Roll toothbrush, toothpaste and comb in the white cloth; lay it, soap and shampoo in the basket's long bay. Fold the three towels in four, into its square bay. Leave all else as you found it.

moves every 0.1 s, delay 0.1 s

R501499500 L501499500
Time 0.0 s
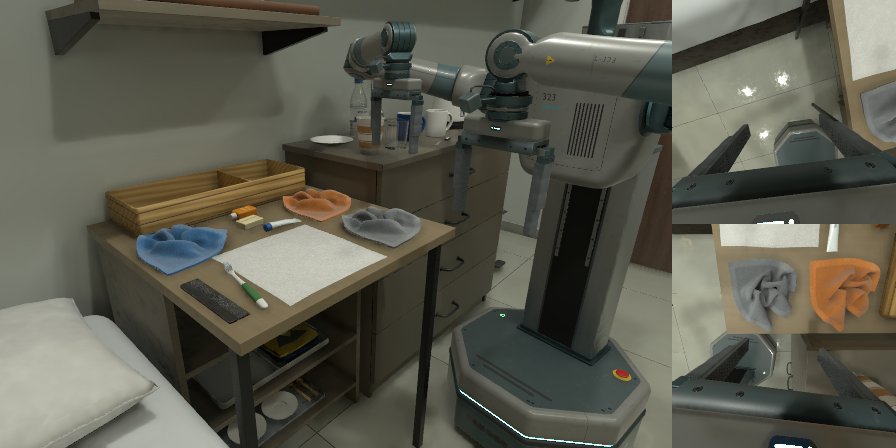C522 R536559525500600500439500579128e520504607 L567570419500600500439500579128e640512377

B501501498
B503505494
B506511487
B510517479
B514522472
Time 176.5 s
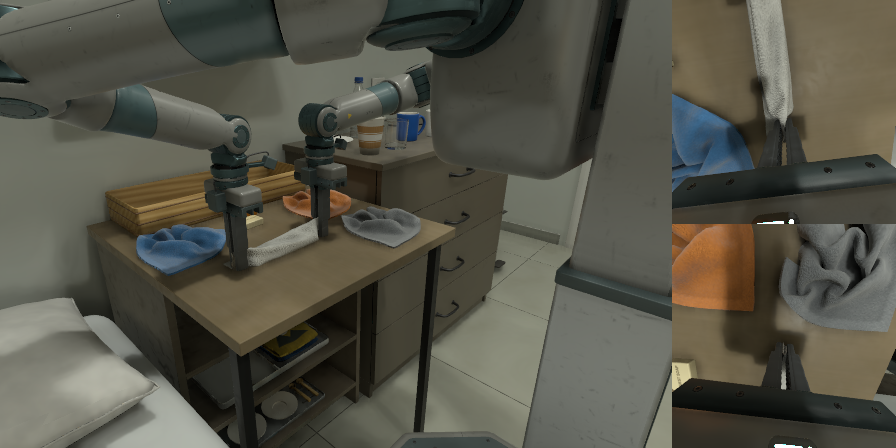C522 R489602480500600499572500431007e555519532 L449602438500600501573500431007e413503368

R500487501502500501500 L499486501500500501500e498489501
R500484501 L498483501501500502500
R499482502502500502500 L497482502502500503500
R498481503503500503500 L497481502503500503500
R495480504504500504500 L495480504504500504500
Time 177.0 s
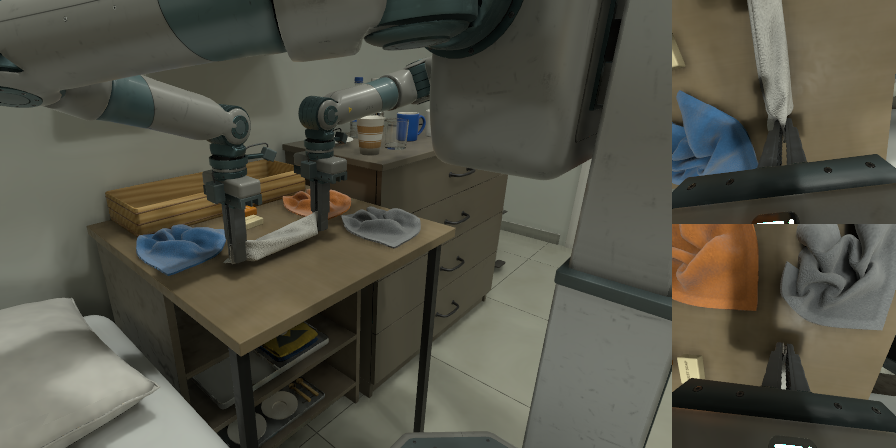C522 R488596481498600501572502431007e555515533 L448596439498600502573503431007e412499367

R494479505505500505500 L494479504504500504500
R492479506505500504500 L492479505504500505500
R492478507504500504500 L491478506504500505500
R490477508504500504500 L489477507504500505500
R490477508504500504500 L489477507504500504500
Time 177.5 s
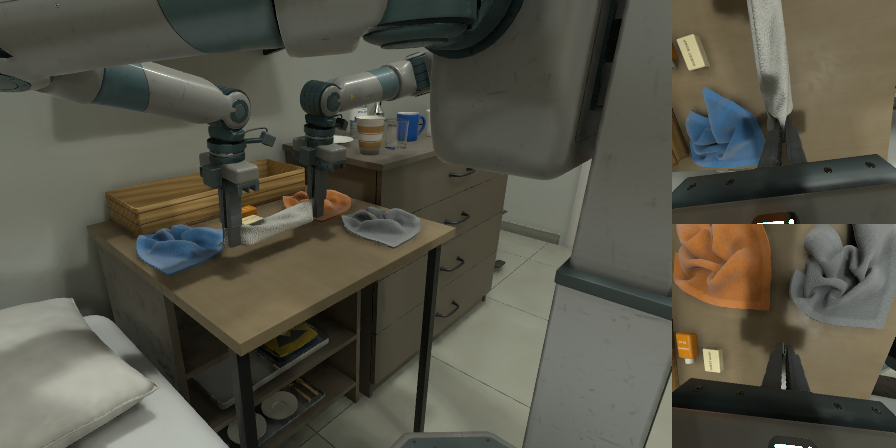C522 R485589483493599507572510431007e554511533 L446589441493599507572510432007e412495365

R492483505 L492483505
R496490503502500502500 L496490503501500502500
hold
hold
hold
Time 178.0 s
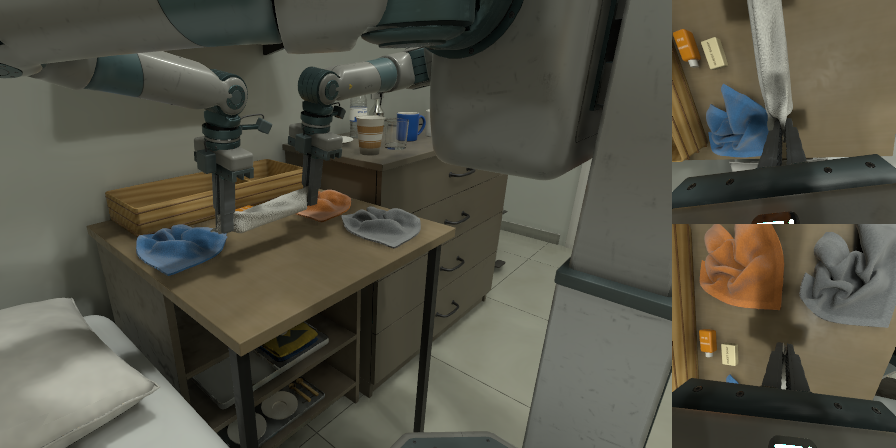C522 R482583485489599510571515432007e553508534 L442583443489599511572515432007e411492364

L501499499
R497495503501500501500 L496495503501500502500
R488489510503500503500 L487489510503500504500
R479483518505500505500 L478483517505500505500
R473480522507500506500 L473480521506500506500e500489502
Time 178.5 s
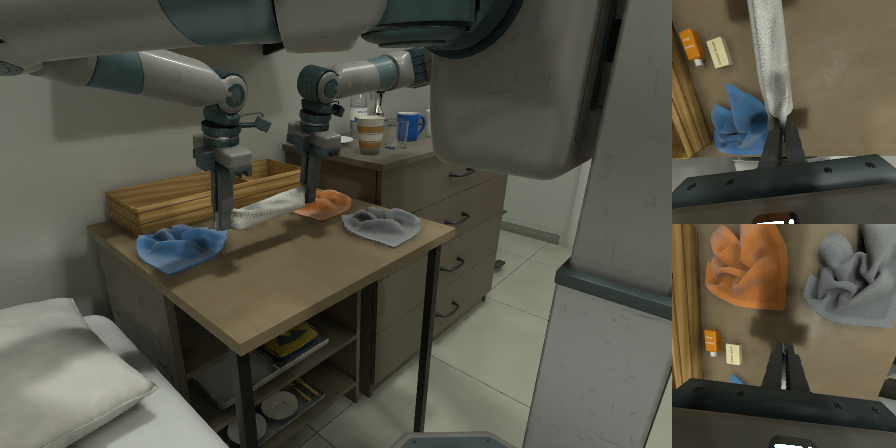C522 R479580488486598513571519432007e553506534 L439580446486598513571519432007e411491364

R471481524507500507500 L471481522507500507500e500488502
R471483524507500507500 L470483523507500507500
R471487525506500507500e493489498 L470487524506500507500
R470489526506500507500 L469489525506500507500
R468491526506500506500 L468491526505500506500
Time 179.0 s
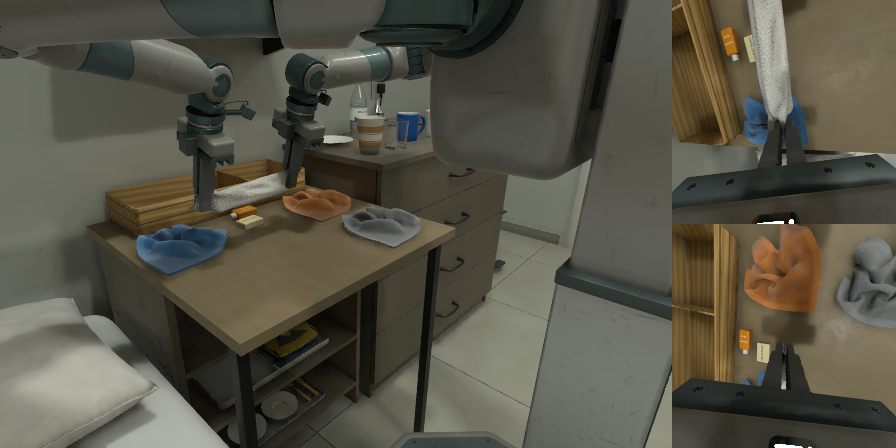C522 R466574498478595521569531434007e550501533 L426574456478595522569531435007e411487365

R467492527506500506500 L467492526505500506500
R467493527505500506500 L466493527505500506500
R467494528505500506500 L467494527505500506500
R467495528505500506500 L467495527505500506500
R467495528505500506500 L467496527505500505500
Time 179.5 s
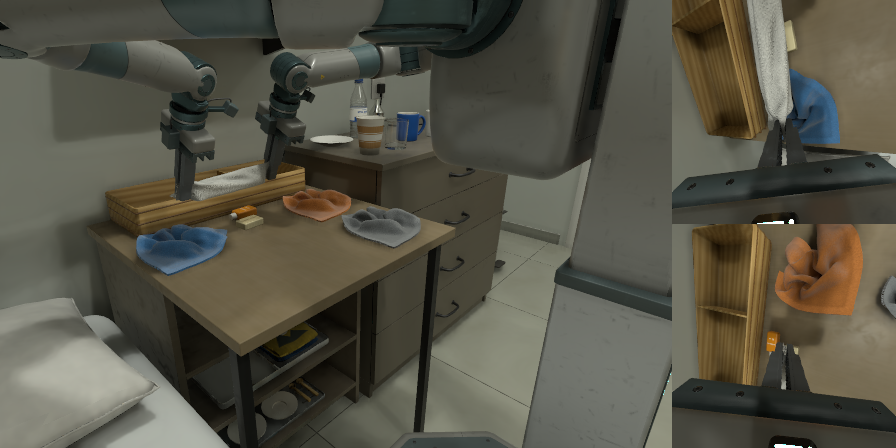C522 R454572508471592527567539437007e547500532 L414572466471592527567539437007e411487368

R467497528505500505500 L467497527505500505500e502501513
R468498527504500504500 L467498526504500504500e503503517
R469498527504500503500 L468498526503500504500e503502519
R469498526503500503500e485502489 L469498526503500503500
R470499526503500503500e483501488 L469499526503500503500
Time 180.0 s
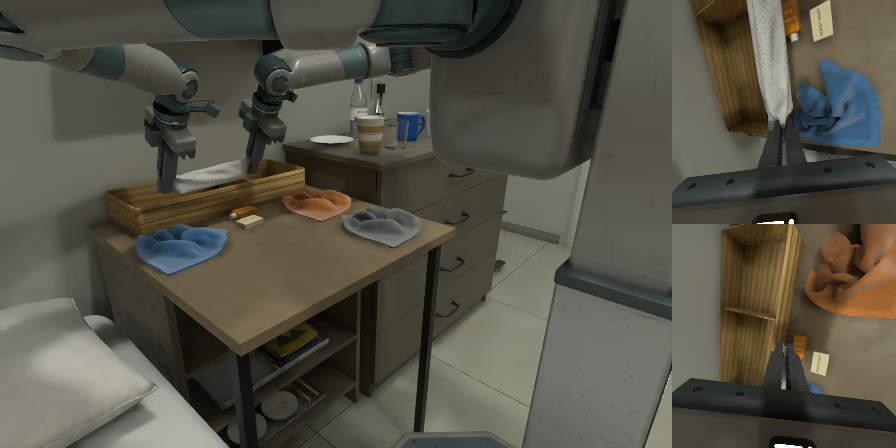C522 R440571519467589532565546439007e542499529 L400572477467589532564546439007e412488373

R470499526503500503500 L469498525503500503500
R472501525503500503500 L471500524502500503500
R473501525503500503500 L472500524502500503500
R474503526502500503500 L473503525502500503500
R474509526502500503500 L474510525
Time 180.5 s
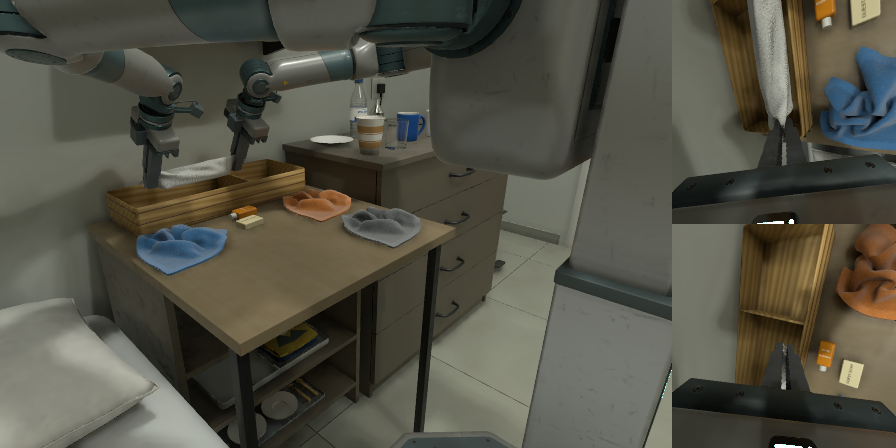C522 R427572529464587535563550441007e535500524 L387572487464587535563550440007e414489381

R476518525 L476519524502499502500
R478525523502500502500 L478526522502499502500
R482529519 L481529518
R486529515 L485529514501500502500
R490527511 L489527510
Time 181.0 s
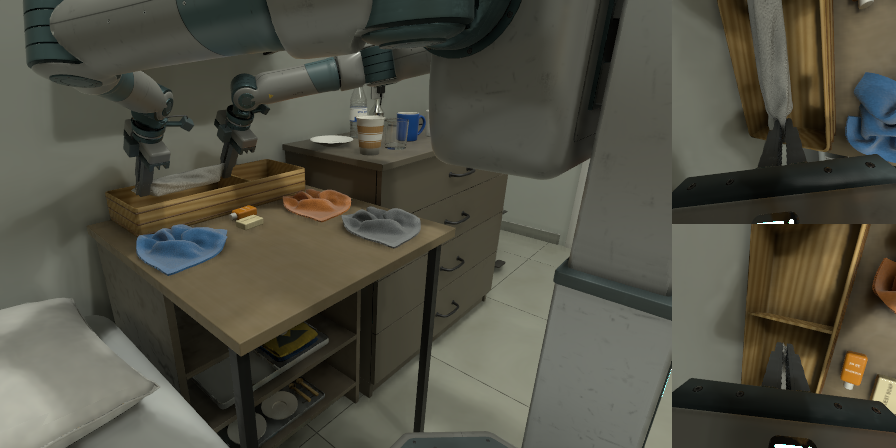C522 R417582539462585536562552441007e526506515 L376582497462585536562552442007e418498392

R494526508 L493526507
R497521505 L496521504
L499513502
R501505501
hold
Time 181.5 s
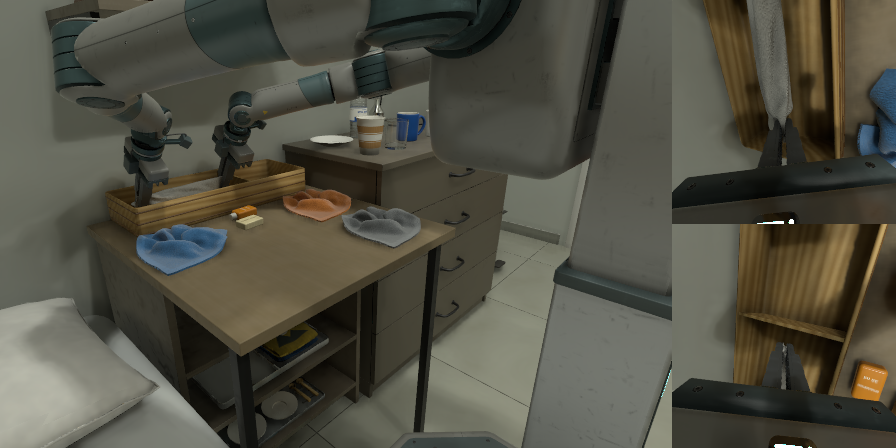C522 R414590541462585536562553442007e523511510 L374590499462585537562553441007e421504396

hold
hold
R501505501 L500505501
R499511503 L499510502
R498515504 L498514503
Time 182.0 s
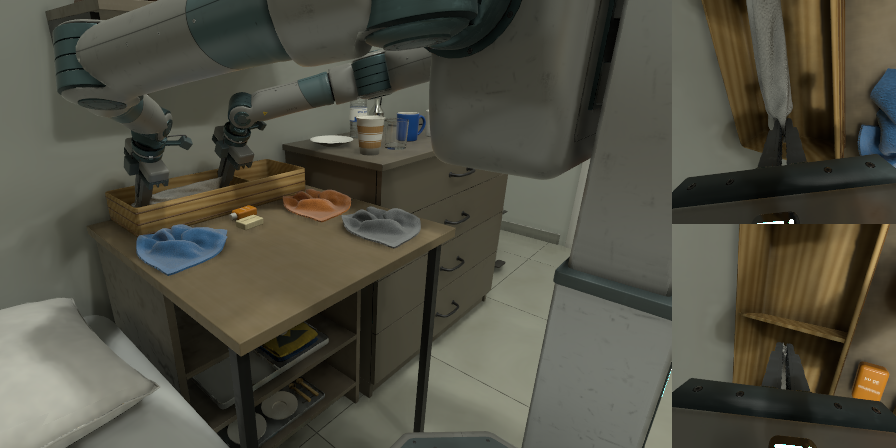C522 R414591542462585536562553442007e523511509 L374591499462585537561553442007e421504396

R497514504 L497514503
R497512504 L496512503
R497509504 L496510504
R497507505 L496508505
R497506505 L496506505
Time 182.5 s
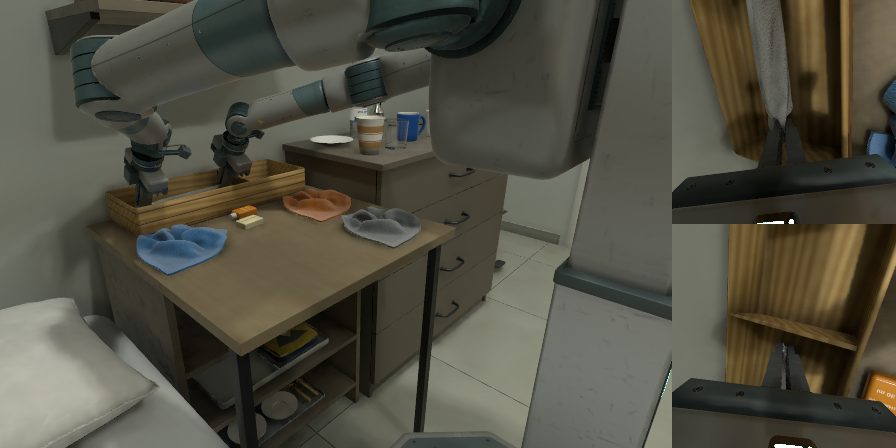C522 R412597544462585536562552441007e518515502 L372597502462585537562553442007e424509401

L497503503
R501501501
hold
hold
hold
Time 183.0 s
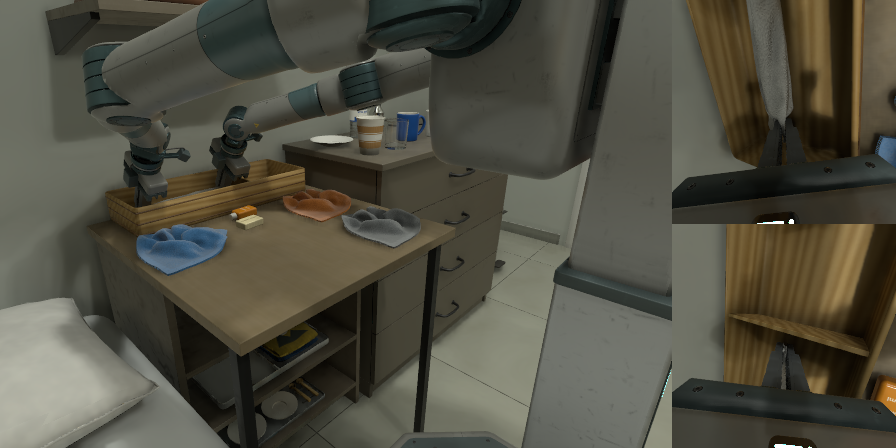C522 R411599545462585536562552442007e516516498 L371598503462585537562553442007e426511403

hold
R500495502500500501519 L498496502500500500519
R498492504500500501528 L496493504500500500528
R498491503 L497491504
R500492501501500500509 L498492503500500501509
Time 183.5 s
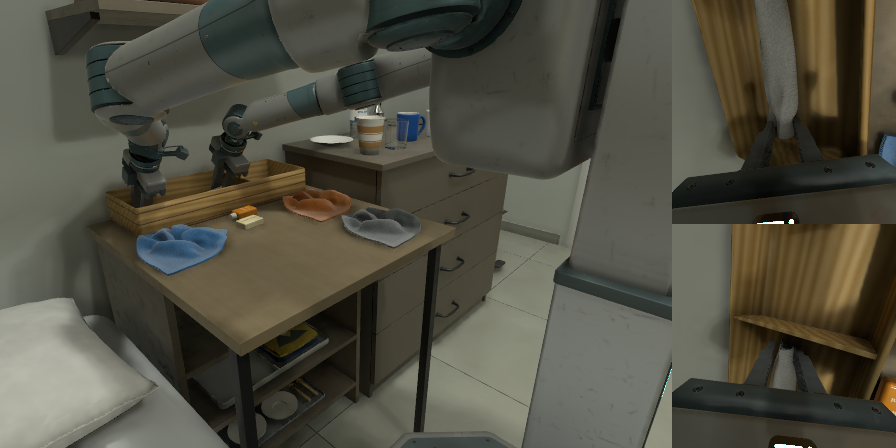C522 R409597546461585536562553441035e513516495 L370597504462585537562553441035e426511404

R502490500 L500490501
R503488498 L502489500
R506484497500500500500 L504484498500500500500e498491501
R509479494499500500504 L507480495500500499504e494486496
R514472489 L511472490499500499500
